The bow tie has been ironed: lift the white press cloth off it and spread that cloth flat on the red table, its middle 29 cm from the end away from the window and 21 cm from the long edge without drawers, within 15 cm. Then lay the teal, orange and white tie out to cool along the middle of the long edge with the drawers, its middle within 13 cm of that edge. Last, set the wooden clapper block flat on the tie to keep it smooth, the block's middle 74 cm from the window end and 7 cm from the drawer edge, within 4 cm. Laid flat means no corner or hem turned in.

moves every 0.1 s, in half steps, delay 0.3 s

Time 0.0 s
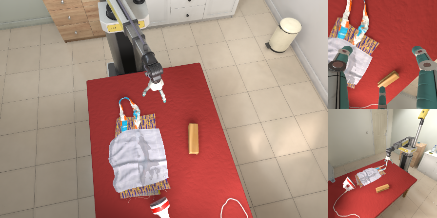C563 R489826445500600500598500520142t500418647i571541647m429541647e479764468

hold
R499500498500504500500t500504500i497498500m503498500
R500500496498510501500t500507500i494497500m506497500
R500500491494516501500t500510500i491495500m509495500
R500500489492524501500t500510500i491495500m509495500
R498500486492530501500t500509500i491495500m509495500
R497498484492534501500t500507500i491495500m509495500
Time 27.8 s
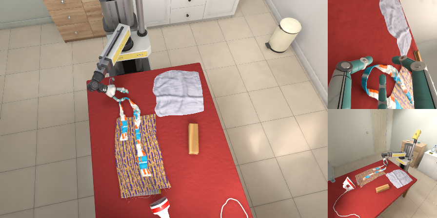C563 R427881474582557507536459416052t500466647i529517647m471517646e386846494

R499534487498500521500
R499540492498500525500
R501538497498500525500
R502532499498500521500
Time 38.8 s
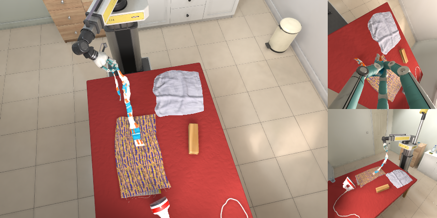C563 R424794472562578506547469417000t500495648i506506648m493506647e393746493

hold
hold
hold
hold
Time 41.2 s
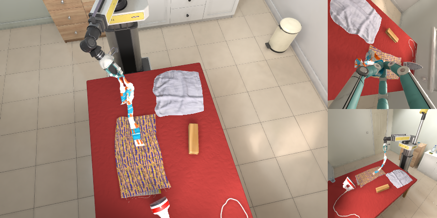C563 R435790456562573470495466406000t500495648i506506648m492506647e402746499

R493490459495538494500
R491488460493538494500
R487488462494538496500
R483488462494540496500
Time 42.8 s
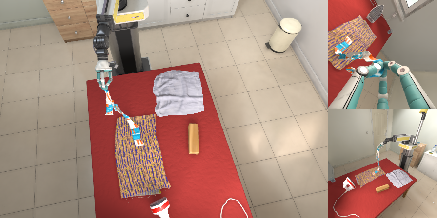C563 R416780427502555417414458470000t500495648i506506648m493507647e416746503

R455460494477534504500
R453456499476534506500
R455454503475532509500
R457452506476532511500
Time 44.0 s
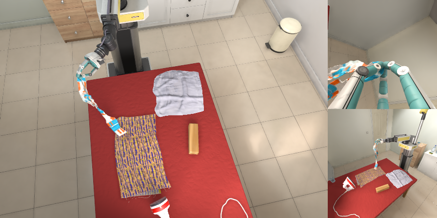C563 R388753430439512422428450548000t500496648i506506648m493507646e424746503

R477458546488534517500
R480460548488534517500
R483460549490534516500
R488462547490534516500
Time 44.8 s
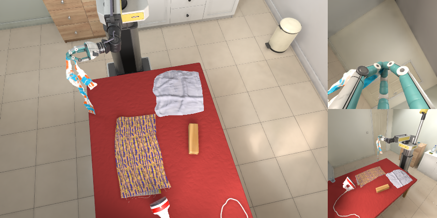C563 R379735448411483457470451582000t500495648i505505648m495508646e430746501

R504482529498520510500m527479475
R505484526497516508500
R505486522499512507500
R505490515498510505500
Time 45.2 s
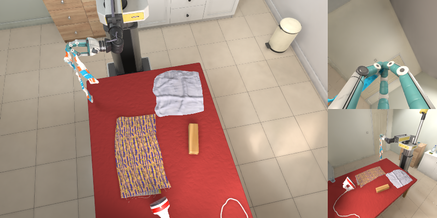C563 R379730457407475473488451586000t500496648i505505648m495508646e433746499

R502492510500508504500
R502496504
R501498502
hold
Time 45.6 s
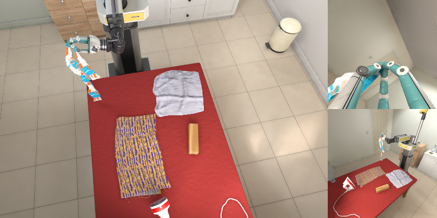C563 R380728461406471481497452588000t500496648i505505648m495508646e434746498

hold
hold
hold
hold
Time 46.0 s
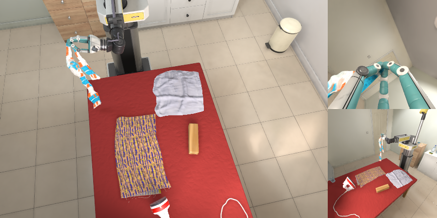C563 R380727461406470482498452588000t500496648i505505648m495508646e434746498

hold
hold
hold
R504506485501498497500
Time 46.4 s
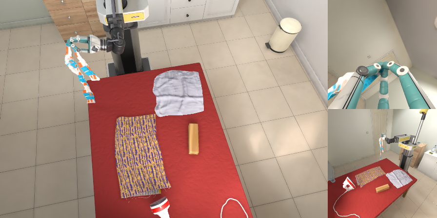C563 R380727461406470482498452588000t500496648i505505648m495508646e434746498

R509514467501496493500
R517524444501494488500
R521532429502494486500
R523536415503492483500
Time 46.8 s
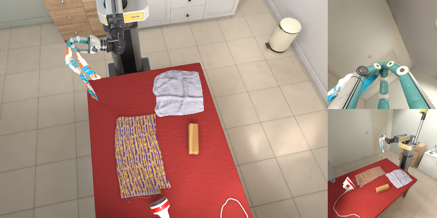C563 R381728459406472481497451587000t500496648i505505648m495508646e435746497

R526540407504492480500
R526540403506492480500
R525540401506492480500
R525538399506494480500
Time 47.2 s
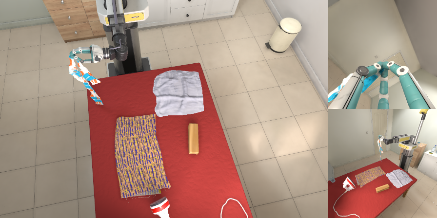C563 R385735444405482476488451586000t500496647i505505648m495508646e439746486

R524538402504494480500
R522534407505496482500
R518532417505496487500
R514524434504498489500
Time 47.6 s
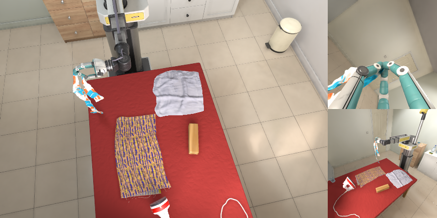C563 R389742427404494472478450584000t500496647i505505648m495509646e444746469

R510518454503498492500
R506510475
hold
hold
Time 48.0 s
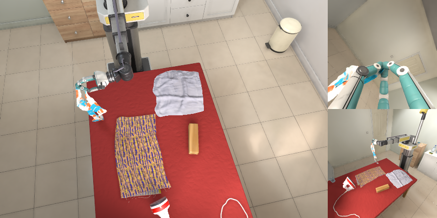C563 R393749408405506470471450582000t500496647i505505648m495509646e447745453

hold
hold
hold
hold
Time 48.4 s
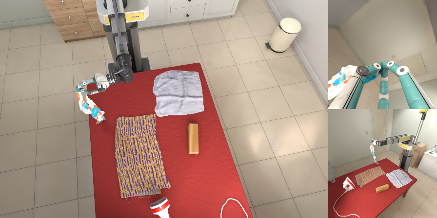C563 R394750406405507469470450581000t500496647i505505648m495509646e448745450

hold
hold
hold
R500506500e500508500
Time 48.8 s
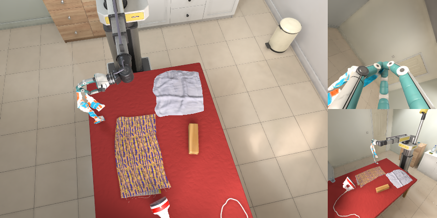C563 R394750406405507469470450581000t500496647i505505648m495509646e448745450

R500518500e500518500
R500530500e500530500
R500540500e500538500
R500550500e500544500
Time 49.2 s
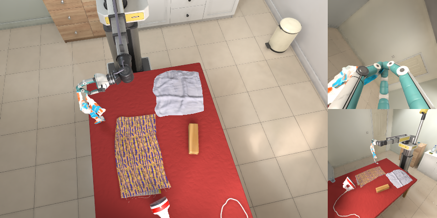C563 R394751406405507469470450581000t500496647i505505648m496509646e448746450

R500558500e500548500
R500560500e500548500
R500558500e500548500
R500554500e500546500
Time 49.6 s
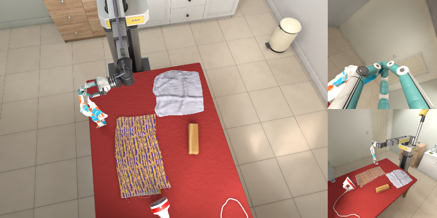C563 R394759406405507469470450581000t500496647i505504648m496509646e448753450

R500550500e500546500
R500552500e500546500
R500554500e500546500
R500552500e500546500
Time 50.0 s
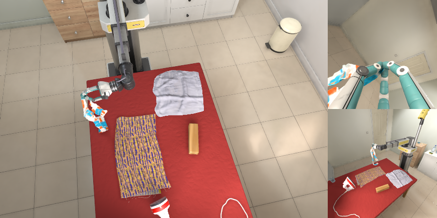C563 R394770406405509469469450581000t500496647i505504648m496509646e448763450

R500554500e500546500
R500552500e500546500
R500552500e500546500
R498550501e500546500
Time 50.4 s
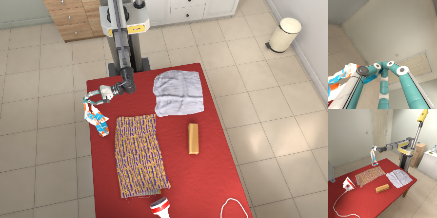C563 R394780406405508469469450581000t500496647i505504648m496509646e448773450

R498552501e500546500
R500552500e500546500
R500552500e502546499
R500546500e502546499
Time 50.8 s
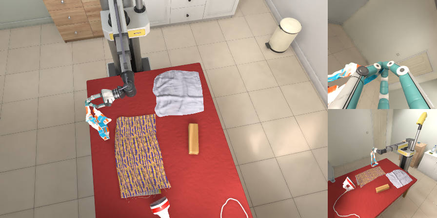C563 R394789406405508469469450581000t500496647i505504648m496509646e448783450

R500536500e500542500
R500522500e502528499
hold
hold
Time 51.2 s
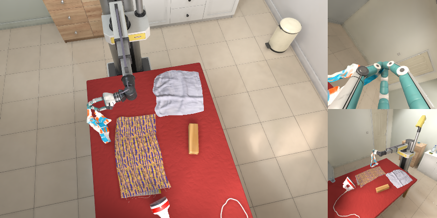C563 R394799406405507469470450581000t500496647i505504648m496509646e448793450

R500500500
hold
hold
hold
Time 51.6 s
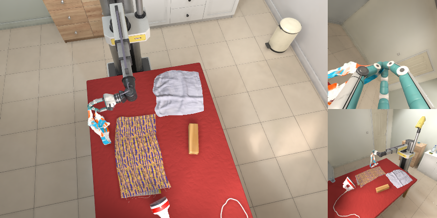C563 R394801406405507469470450581000t500496647i505504648m496509646e448797450

hold
hold
R501502497
R502508486501500497500
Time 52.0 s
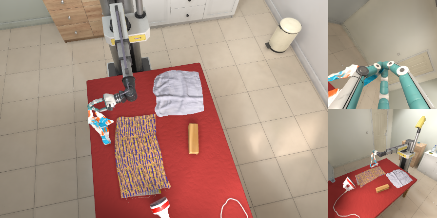C563 R394801406405507469470450581000t500496647i505504648m496509646e448797450

R505518472503500492500
R509528452505500487500
R513536437508500483500
R516542423509498481500
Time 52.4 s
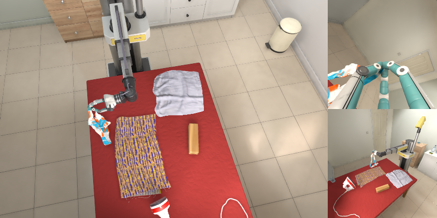C563 R394802405405508469469450581000t500496647i505504648m496509646e448797449

R516546414508498479500
R519546410508496479500
R518544409506496480500
R518540409504494480500
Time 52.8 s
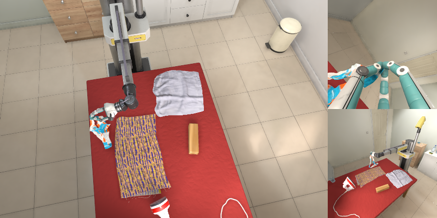C563 R396809393407519470464450579000t500496647i505504648m496509646e450797437

R517538407504494480500
R519534406503492481500
R521532405503492483500
R521530405504490485500
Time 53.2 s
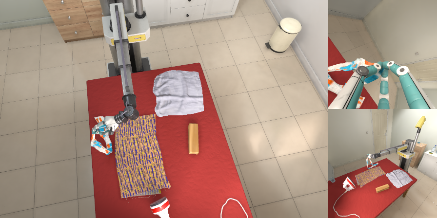C563 R401819372412535468453453575000t500496647i505504648m496509646e451797419

R520528403505488487500
R520526403505486487500
R521524405506486489500
R521520411507486490500
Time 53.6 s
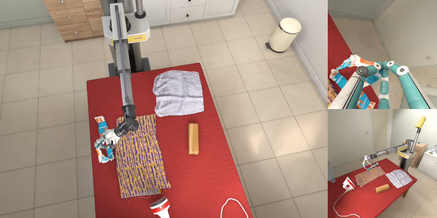C563 R405825353419546464444456570000t500496647i505504648m496509646e452797402

R518516419506486493500
R513510437502488495500
R508506455501492497500
R505504478
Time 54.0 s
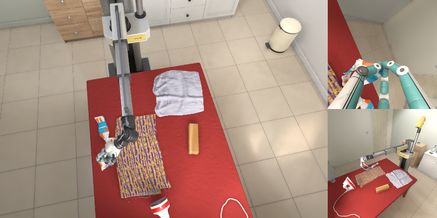C563 R409830334426554459435458563000t500496647i505504648m496509646e452797386

R503502492500498500500
R500500500
hold
hold
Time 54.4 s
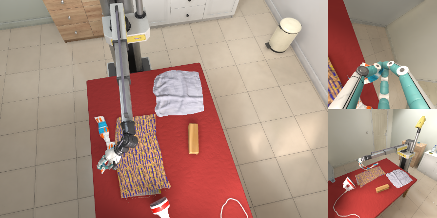C563 R411831325429555456431458559000t500496647i505504648m496509646e452797378

hold
hold
hold
hold
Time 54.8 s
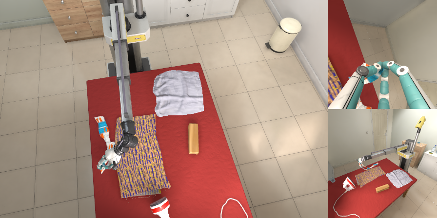C563 R411831325429555456431458559000t500496647i505504648m496509646e452797378

hold
hold
hold
hold
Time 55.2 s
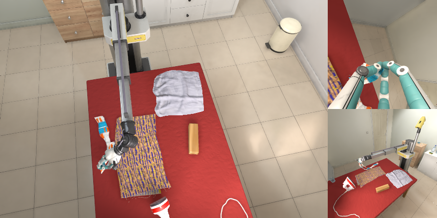C563 R411831325429555456431458559000t500496647i505504648m496509646e452797378

hold
hold
hold
R489502485501494497500
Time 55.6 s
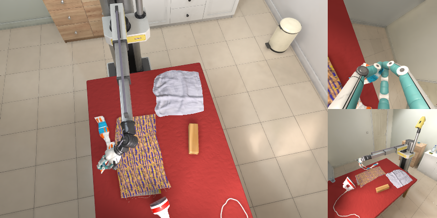C563 R411831325429555456431458559000t500496647i505504648m496509646e452797378

R476502471501490497500
R463502457501486497500
R463502453501484497500
R468502458501484497500
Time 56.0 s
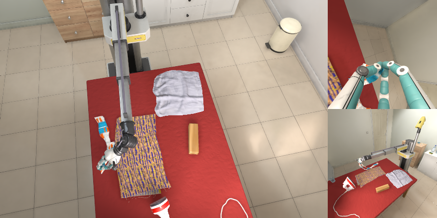C563 R410832324431556454429459557000t500496647i505504648m496509646e451797378

R473500470502488499500
R486498484
hold
hold
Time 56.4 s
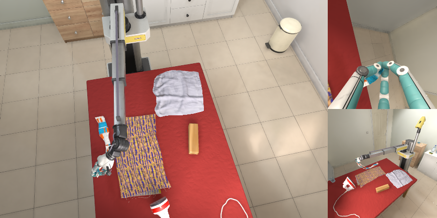C563 R402832315436557448423459549000t500496647i505504648m496509646e442797373

hold
hold
R500500500
hold
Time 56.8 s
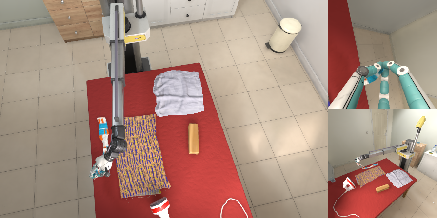C563 R402832314437557447423459548000t500496647i505504648m496509646e439797371

hold
hold
hold
hold
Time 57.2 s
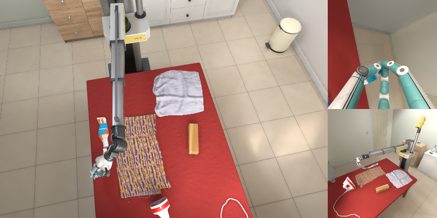C563 R402832314437557447423459548000t500496647i505504648m497509646e439797371

R500506500e500506500
R500520500e500518500
R500536500e500534500
R500548500e498544501
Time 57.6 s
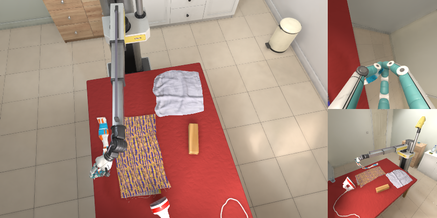C563 R402832314437557447423459548000t500496647i506504648m497509646e439797371

R500558500e497548497
R500560500e497548497
R500558500e497548497
R500556500e497546499
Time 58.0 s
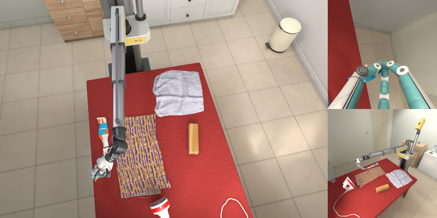C563 R402840314437557447422459548000t500496647i506504648m497509646e439803371

R500554500e498546501
R500552500e500546500
R500552500e500546500
R500552500e500546500
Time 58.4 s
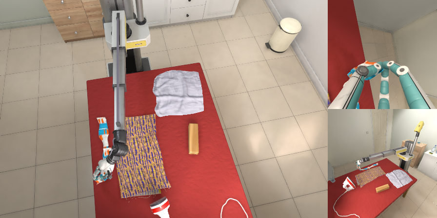C563 R402851314438559448422459548000t500496647i506504648m497509645e439813371

R500548500e501546502
R500538500e502544504
R501522502e502526504
hold
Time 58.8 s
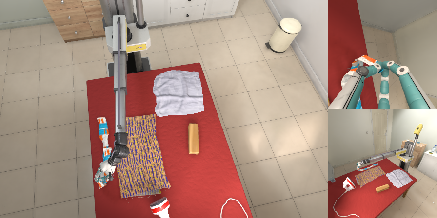C563 R402860313438558448422459548000t500496647i506504648m497510645e439823371

hold
hold
hold
hold
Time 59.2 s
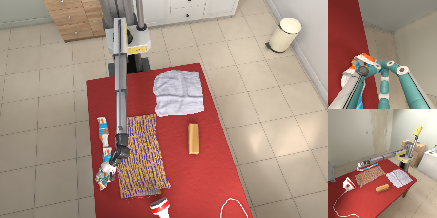C563 R402864314437557447423459548000t500496647i506504648m497510645e439829372

R502502490500492500500
R506502480499482498500
R508502470499472498500
R510500465500468500500
R511496462498466501500
R511494462496466502500
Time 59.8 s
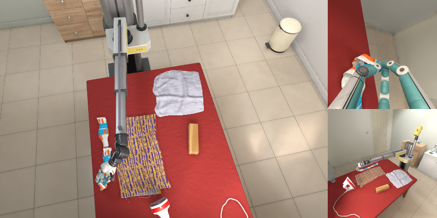C563 R402864312439557445421459545000t500496647i506504648m498510645e438829372

R510490465495466502500
R510490465495468502500
R508490470495474502500
R507490477495480502500
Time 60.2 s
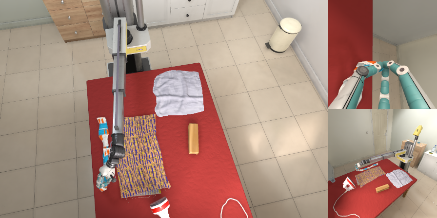C563 R405864304454557431412459525000t500496647i506503648m499510645e433829372

Rm522478477
hold
R500500500
hold
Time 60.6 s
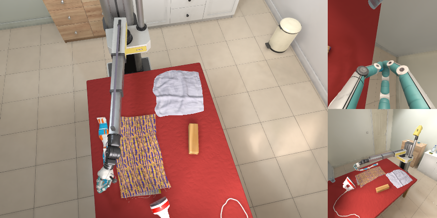C563 R407862297467553422410458509000t500496647i507503648m500510644e428829371

hold
R500508500e500508500
R500520500e500520500
R500536500e500536500
R500550500e499544498
R500560500e498548495
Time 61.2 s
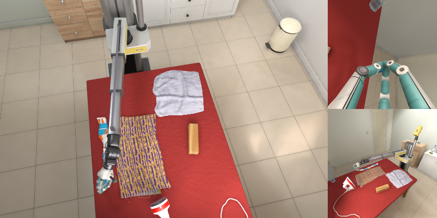C563 R407862297468553421410458508000t500496647i507503648m500509644e427829371

R500560500e498548496
R500556500e499548498
R500554500e499546498
R500552500e499546498
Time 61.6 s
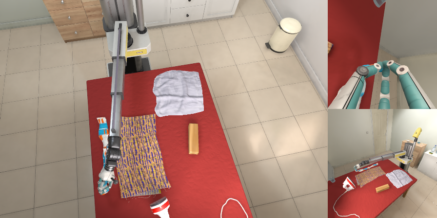C563 R407871297468554422409458508000t500496647i507503648m500509644e427838370

R500554500e499546498
R500552500e500546500
R500552500e500546500
R500544500e501546502
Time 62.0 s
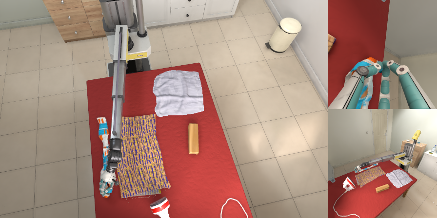C563 R407881297469554422409458508000t500496647i507503648m500509644e427848370

R500534500e502540504
hold
hold
hold
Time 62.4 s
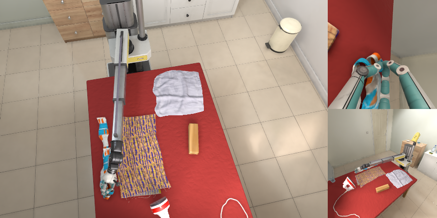C563 R407892297468553421410458508000t500496647i507503648m500509644e427858370

R509500496500492500500
R520500491500484500500
R528500485500476500500
R534500483500472500500
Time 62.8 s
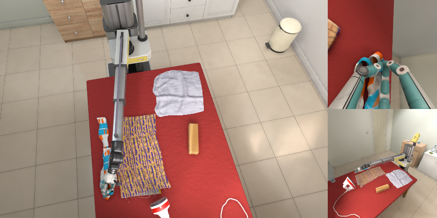C563 R407893297468553421410458508000t500496647i507503648m500509644e427860371

R536496482498470501500
R534494483496470502500
R528494485496476502500
R521494488497482499500m521478478
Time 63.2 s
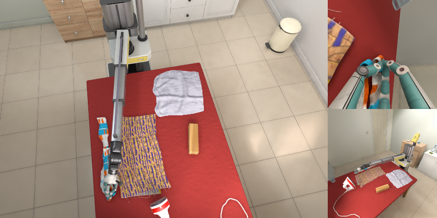C563 R414893294482553417410458493000t500496647i507503648m500509644e426860370

hold
hold
R500500500500500500500
hold
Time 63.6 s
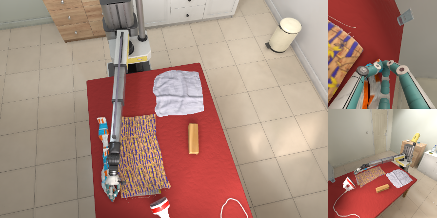C563 R420892291495551414412457480000t500496647i507502648m500509644e424860369

R502498499
R510492498496498500500
R519486494492496501500
R526480490489496500500
R527476488487496501500
R524478489487498501500
